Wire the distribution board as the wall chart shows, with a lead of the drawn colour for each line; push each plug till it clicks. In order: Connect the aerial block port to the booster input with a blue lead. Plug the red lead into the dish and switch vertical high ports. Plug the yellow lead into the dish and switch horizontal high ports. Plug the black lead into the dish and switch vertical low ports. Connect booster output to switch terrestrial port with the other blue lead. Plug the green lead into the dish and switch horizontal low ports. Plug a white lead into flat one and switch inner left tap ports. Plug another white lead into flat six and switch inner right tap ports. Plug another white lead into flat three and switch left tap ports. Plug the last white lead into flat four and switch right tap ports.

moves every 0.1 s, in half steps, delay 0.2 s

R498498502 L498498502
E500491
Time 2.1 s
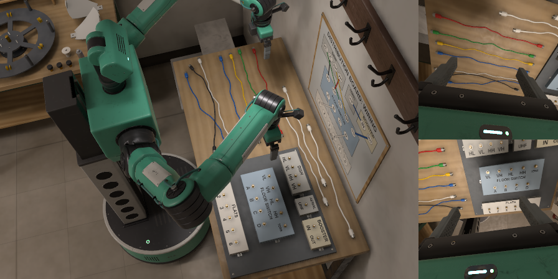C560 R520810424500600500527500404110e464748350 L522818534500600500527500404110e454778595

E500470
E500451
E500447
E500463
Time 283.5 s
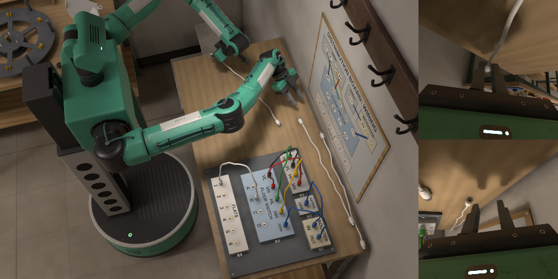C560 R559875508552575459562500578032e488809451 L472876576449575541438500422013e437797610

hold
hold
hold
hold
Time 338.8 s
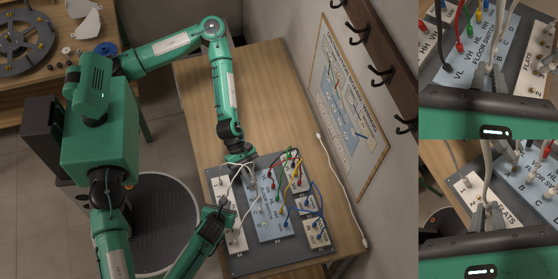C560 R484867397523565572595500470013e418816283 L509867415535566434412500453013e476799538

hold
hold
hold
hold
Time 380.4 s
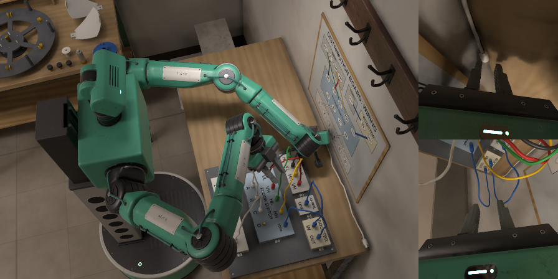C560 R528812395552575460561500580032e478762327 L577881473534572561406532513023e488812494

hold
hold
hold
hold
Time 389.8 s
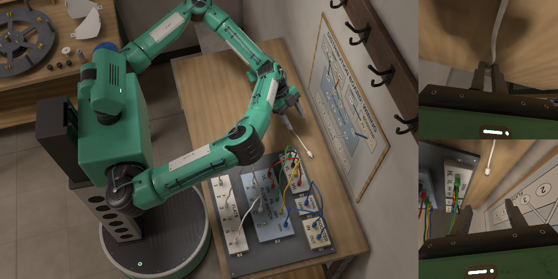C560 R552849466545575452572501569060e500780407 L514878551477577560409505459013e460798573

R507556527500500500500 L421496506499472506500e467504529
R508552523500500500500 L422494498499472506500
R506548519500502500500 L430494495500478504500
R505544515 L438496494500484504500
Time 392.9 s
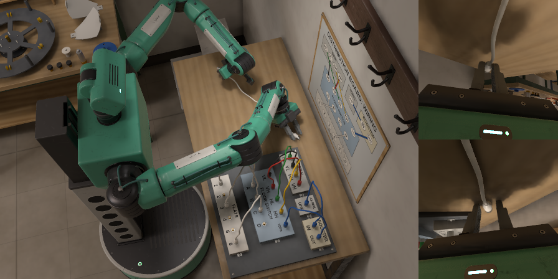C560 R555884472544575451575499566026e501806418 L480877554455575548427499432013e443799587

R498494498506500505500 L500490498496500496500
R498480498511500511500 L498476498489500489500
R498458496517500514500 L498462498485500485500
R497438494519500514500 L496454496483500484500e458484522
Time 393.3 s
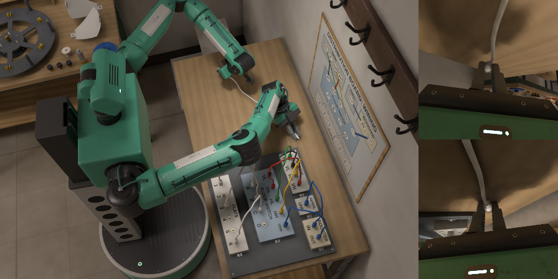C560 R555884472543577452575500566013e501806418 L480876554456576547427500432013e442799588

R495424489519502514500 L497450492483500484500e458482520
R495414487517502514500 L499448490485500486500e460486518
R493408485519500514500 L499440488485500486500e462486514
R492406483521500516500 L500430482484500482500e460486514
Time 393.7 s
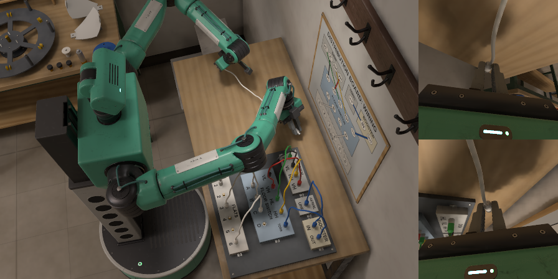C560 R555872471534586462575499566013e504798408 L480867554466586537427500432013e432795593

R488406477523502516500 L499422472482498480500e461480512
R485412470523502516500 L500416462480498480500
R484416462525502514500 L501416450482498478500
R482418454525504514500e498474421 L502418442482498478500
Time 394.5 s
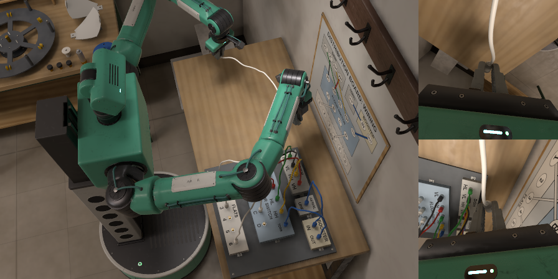C560 R549833458512599494578494563013e504781376 L481834538494599511428504430013e418787596

R469452427525508512500 L500452414484496478500e515470485
R466468420525510512500e472514393 L501468406484494476500e522468482
R462482414527510511500e467524388 L502482398484492476500e532474479
R462490412527512511500e459534385 L502490394482492476500e539474474
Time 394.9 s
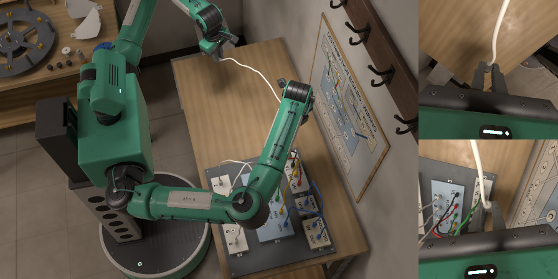C560 R543820445503599513581490557013e500781354 L482820521511599499431507428013e421781594

R462494412527514513500e454536395 L503494392482492476500
R464494416525514512500 L500494394484490478500
R465494422523514510500 L500494394484490478500
R465496424523514510500 L500496394484490478500
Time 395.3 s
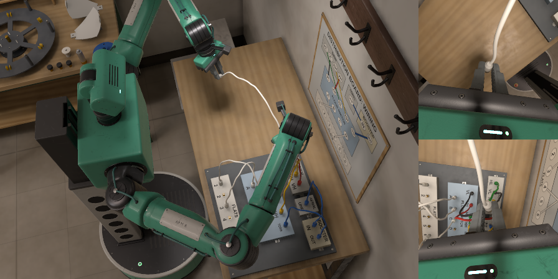C560 R536817426497594533587486546013e491787329 L482817497529595489438509422013e429774588

R467496426523514510500 L502496394486490481500e563456434
R467496426521516512500 L502496394486490481500e562452422
R469496431519516512500 L502496396486488481500e561454414
R470496437517514510500 L500496396486488483500e560458405
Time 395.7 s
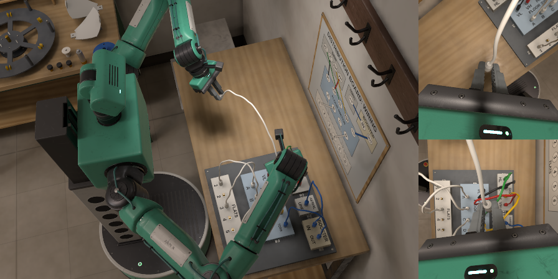C560 R529816408495586551593486534013e477796309 L483817474544588482446510416013e442764575

R475496449515514508500 L500496401487490487500e554464403
R480496460513512507500 L501496412489492489500e543470406
R486496477508508505500 L500496438493494491500
R493496493502504502500 L498498476496498496500
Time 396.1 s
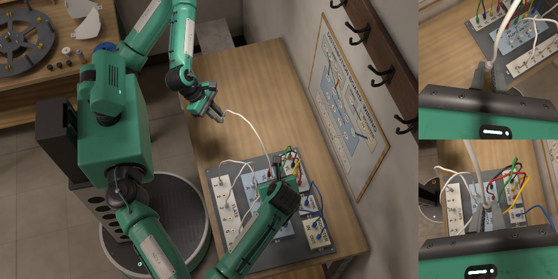C560 R523816394496578563597489520013e462801297 L484816450556580478455508411013e455754553

L498498500
R497498506500500500500
hold
hold
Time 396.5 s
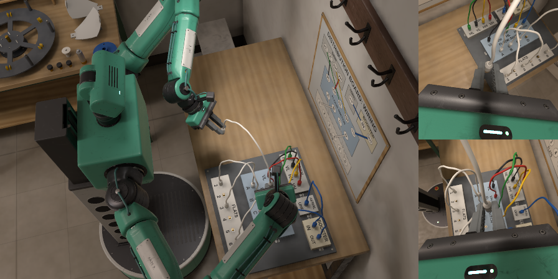C560 R521815390496575566598491516013e458803294 L484816442560577477457506410013e459751544

hold
hold
R497498506 L497498508
R497498506
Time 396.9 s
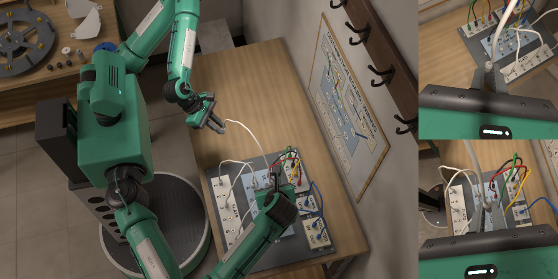C560 R521816390496575566598491516013e458803294 L484816441560577477457506410013e459751544

hold
R498498502
hold
hold
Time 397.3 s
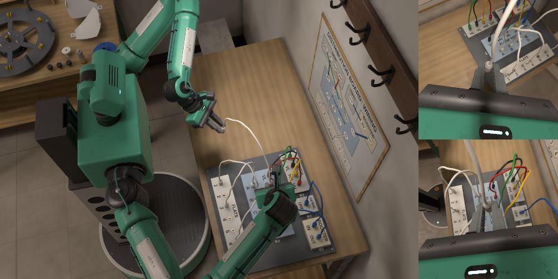C560 R521816391496575566598491516013e458803294 L484816442560577477457506410013e458751545

hold
B496497498
B487489493
B475479488
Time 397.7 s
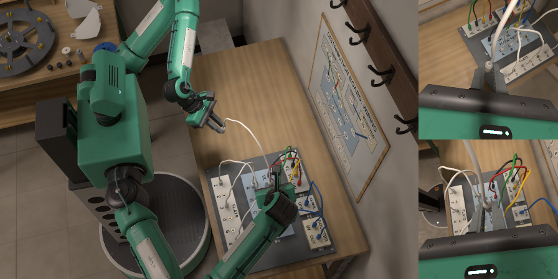C560 R521816391496575566598491516013e458803294 L484816442560577477457506410013e458751545

L489496491 B466471484
B462468482
B464470483
B471476486
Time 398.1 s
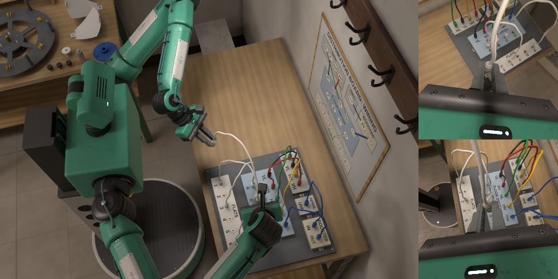C560 R508816373499575566599491512013e444803282 L473816426559577474453506412013e453751532

B483486491
hold
hold
hold
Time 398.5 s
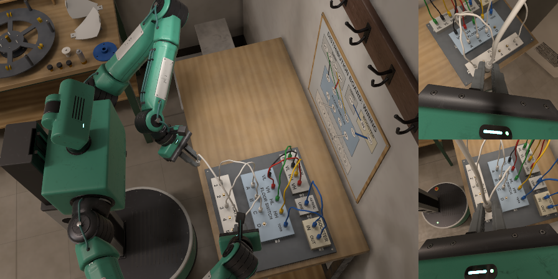C560 R496815357502575566599491508013e428803267 L463816411558577473450507413013e446752517

hold
hold
hold
hold
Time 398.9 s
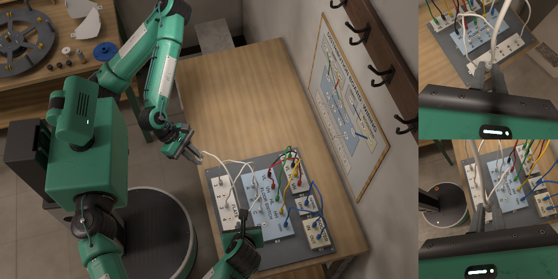C560 R497816358501575566599491508013e427803267 L464816412558577472450506413013e447751517

hold
hold
hold
hold
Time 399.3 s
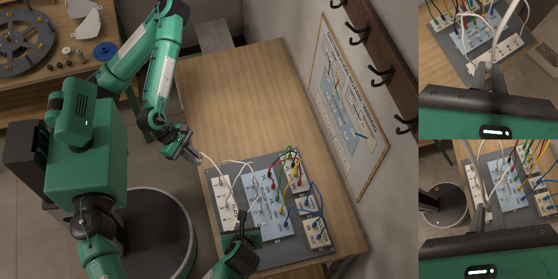C560 R497816359501575566599491509013e427803267 L464816413558577472450506413013e447752517

hold
hold
hold
R514498520502502502500 L514498480496496498500
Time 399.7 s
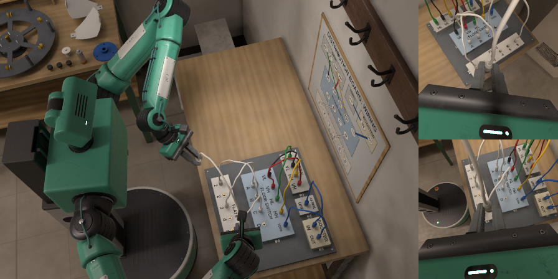C560 R497816358501575566599491509013e427803267 L464816413558577472450506413013e447751517

R529498537506506504500 L533498457494490494500
R539500545508508506500 L545500445494486492500
R541498547510508506500 L547498441492486492500
R541496551510508504500 L545496439490486492500e519500430
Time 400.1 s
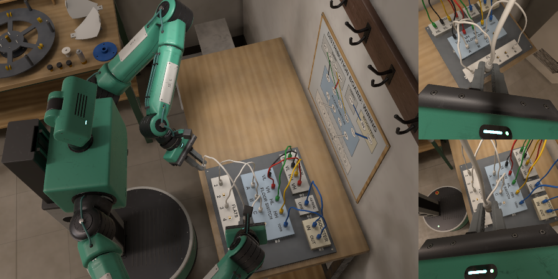C560 R502816364501573568600493506013e431803269 L469816406561574473455505411013e449751511

R539498551510508504500 L543498441490486490500e517502430
R537504547508508504500 L541504445492488490500e517508432
R535514543508506504500 L539514449492488492500e519516438
R523540530506506504500 L527540465494492494500e523526448
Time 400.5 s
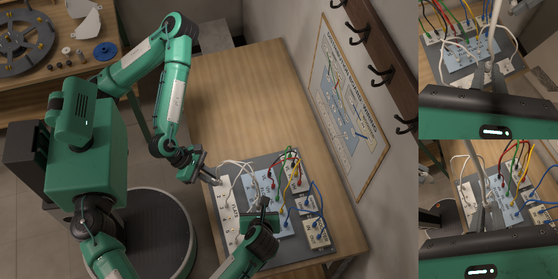C560 R511816374502568573600498500013e441802275 L480816392569569476465502406013e453751495

R512570518 L512568482496496496500e525536461
R502588508 L502588494e529546469
R498598504 L498600500e531554471
R496604502e496534496 L496604502e533560473
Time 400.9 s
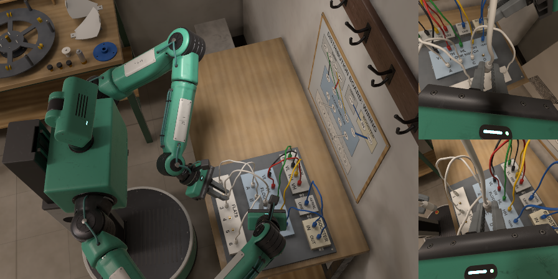C560 R517828380503566575600500496013e445806278 L486828385572565478471500404013e458756484

R496604500e498534498 L496604502e531562471
R496600500e500534502 L498600504e527562473
R496594502e502534504 L496594502e525562475
R498576502e504530506 L496576502e518554478
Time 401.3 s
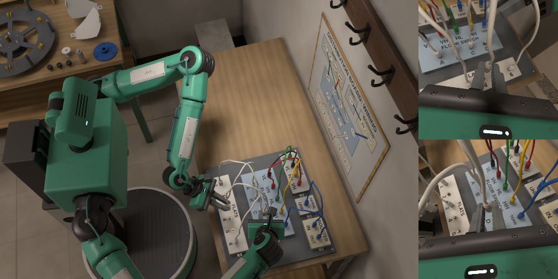C560 R516851380503566575600500496013e444813277 L486851385572565478471500404013e465769477

R498556500e504522506 L496556502e512540486
R496528502 L496528502
hold
R498496502
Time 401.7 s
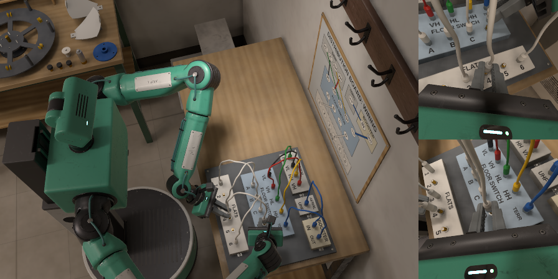C560 R516867380503566575600500496013e444819278 L486867385572565478471500404013e469780472

L498498502
hold
R502500502 L500498502
R504502502 L502498502
R502502502
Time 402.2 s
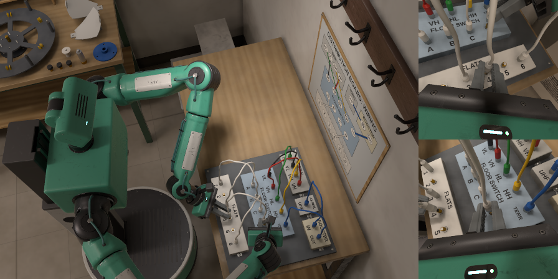C560 R517867380503566575600500496013e444820278 L486867385572565478471500404013e469781472

hold
hold
hold
R496504502 L496502500
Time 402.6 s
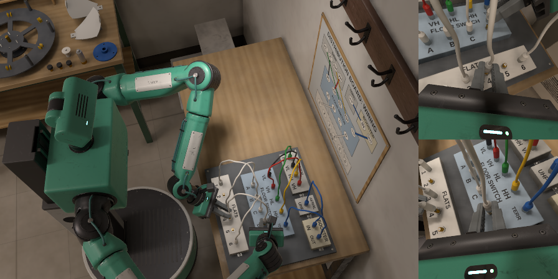C560 R517868380503566575600500496013e445820278 L487867385572565478471500404013e469781472

R496510502 L496508498
R496512502 L498510500
R498510502 L498510502
R498510502 L498510502
R498508504 L498510502
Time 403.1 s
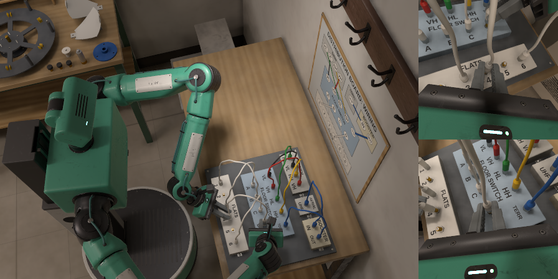C560 R517870380503566575600500496013e445821278 L486869385572565478471500404013e469783471

R498506504
hold
hold
L498508500
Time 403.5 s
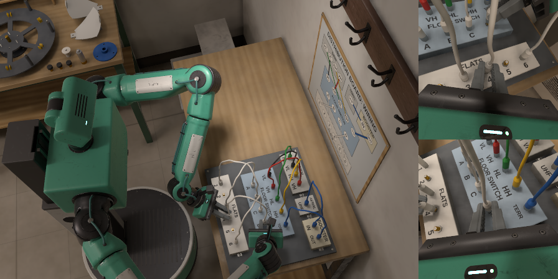C560 R517871380503566575600500496013e445822278 L486871385573565478471500404013e470784471

R498506504500500500500 L498512500
R498510504 L498516500
R498514504 L498518500
R498518504 L498518500e502508496
R498522504 L498522500
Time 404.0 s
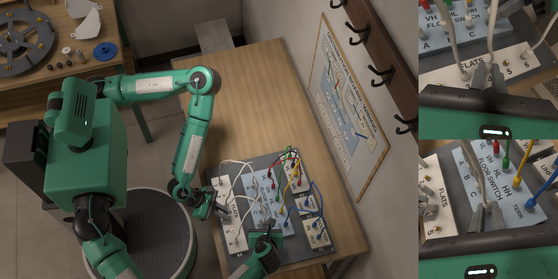C560 R517872380503565576600500496013e445822278 L486872385573565478471501404013e470785470

R498526504
R498530504 L498518500
L498506500
R498522504 L498498500
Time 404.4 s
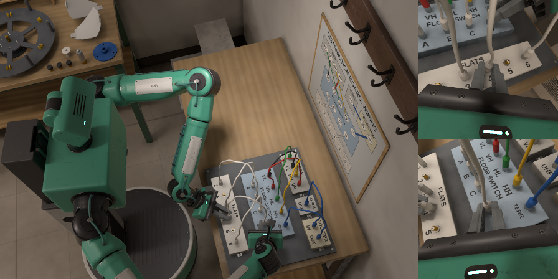C560 R517873380504565576600499496013e445823279 L486873385574563478471500404013e470786470

R498512504 L498494500
R498502504
R496500502
hold
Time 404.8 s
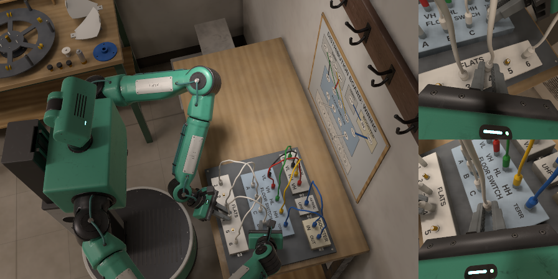C560 R517873380503564576600500496013e445824278 L486873385572565478471500404013e470786470

hold
R496496502500500500500
hold
hold
hold
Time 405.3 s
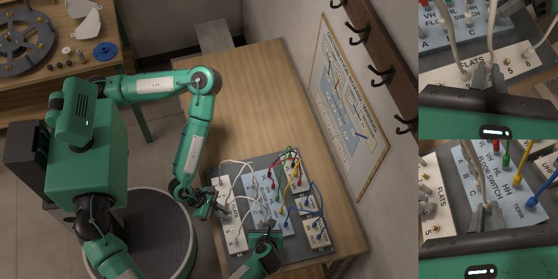C560 R517873380503565576600500496013e445823278 L486873385572566478471500404013e470785471

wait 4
R496496502500500500527 L498494500500500500527
hold
L496496500498500498500
hold
R500498500 L496496504
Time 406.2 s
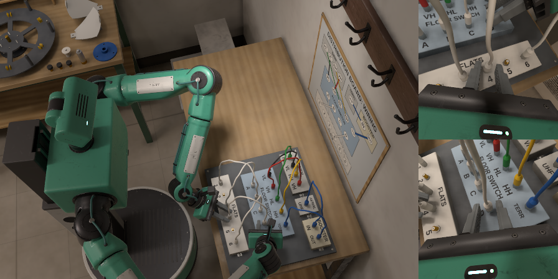C560 R517873380503565576600500496039e445823278 L486872385572566478471500404036e470785471

R500492494 L484482508
R498486486 L468466511
R494478482 L454452515e490466506
R494472478 L448438517e486454510
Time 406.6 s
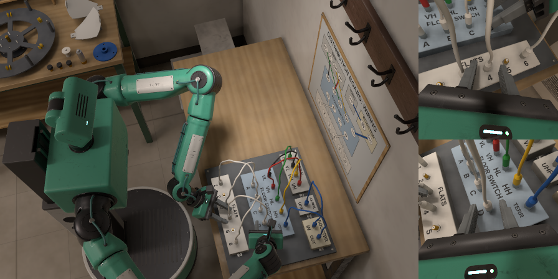C560 R517872379503565576600500496040e444823278 L485871385572566478471500404040e470784471

R497470474498500500500 L450426519500502500500e484448520
R497468470 L460418521e481444532
R499462468 L478410522500502500500e477442542
R499456466 L494404520500504500500e473442553
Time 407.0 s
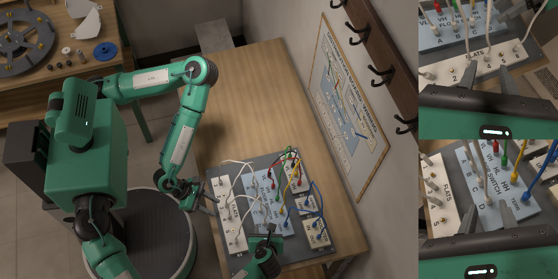C560 R517867374503566575600500496040e441821276 L474858389572566477470500405040e467774474

R497454468 L502402520500506500500e471446563
R497454468 L505408526500508500500e470456573
R499450470 L511424544500514500500
R501448472 L517440560500518500500
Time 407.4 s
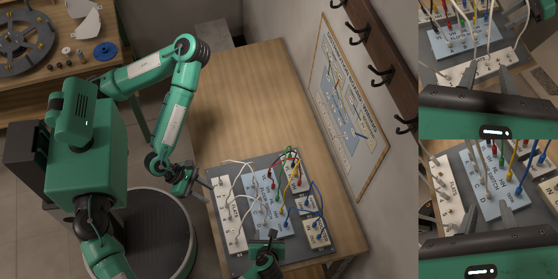C560 R517858366503566575600500496040e437817272 L472837393571566475467500406040e461761485

R501446476 L520454572500522500500
R501448476 L522466578500524500500e459514633
R501446474 L522478584500526500500
R501444474 L522490586500528500500
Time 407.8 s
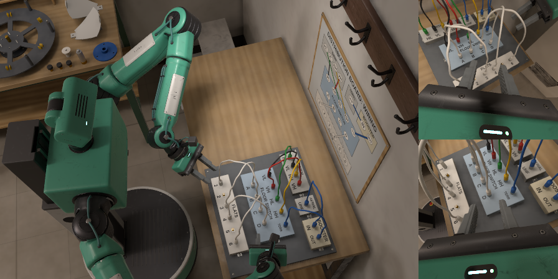C560 R517847359503566575600500496040e434815271 L475823405567566466455500411040e454758511

R501444476 L522508586500526500500
R503446476e500482500 L520524584500526500500e442556607
R500450478e502482500 L520534580500526500500e440554593
R500452478e502488502 L518540576500524500500
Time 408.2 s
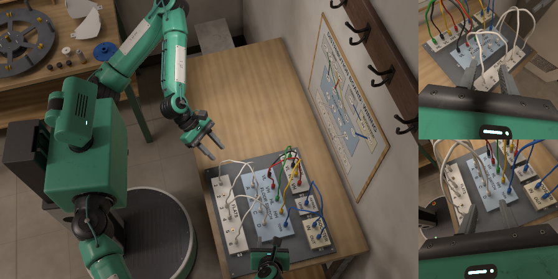C560 R518834352503566575600500496040e433810270 L482822426557566451435500424040e438770546

R500454480e504490504 L517540570500522500500
R500462484e504488504 L513534558502518500500
R498476492 L505520532502510500500
R498492498
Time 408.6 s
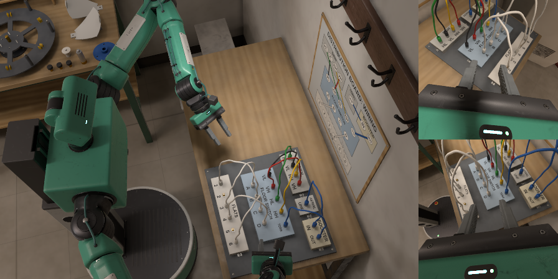C560 R518825348503566575600500496040e433808269 L486829441549565442424499435040e429778559

L498498500
hold
hold
hold
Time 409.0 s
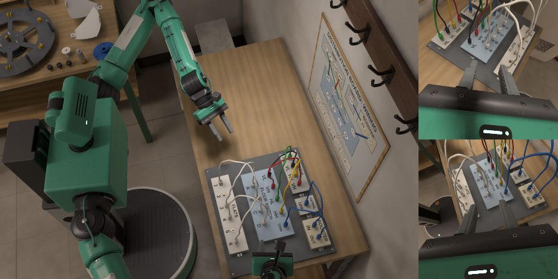C560 R518822346503566575600500496040e433807270 L487832445546566440421500439040e425781562

hold
hold
hold
hold
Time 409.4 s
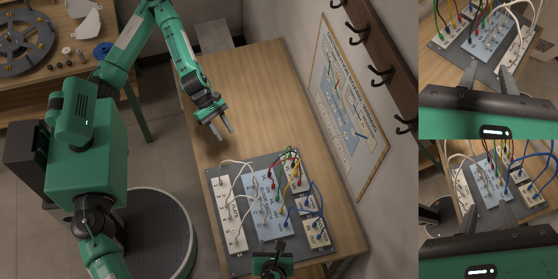C560 R518822347503566575600500496040e433807270 L487832445546566441421500438040e425781562

hold
hold
hold
hold
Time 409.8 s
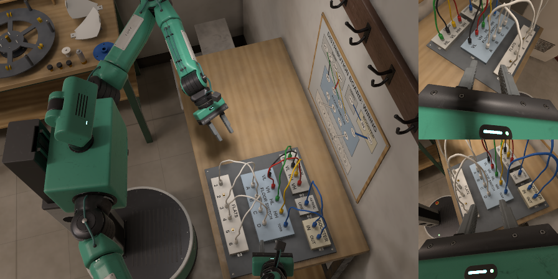C560 R518822347503566575600500496040e433807270 L487832445546566441421500438040e426781562

hold
hold
hold
hold
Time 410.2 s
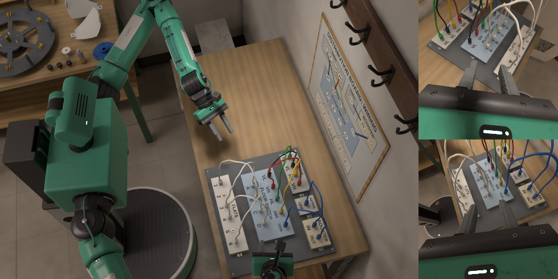C560 R518822347503566575600500496040e433807270 L487832445546566441421500438040e426781562

done
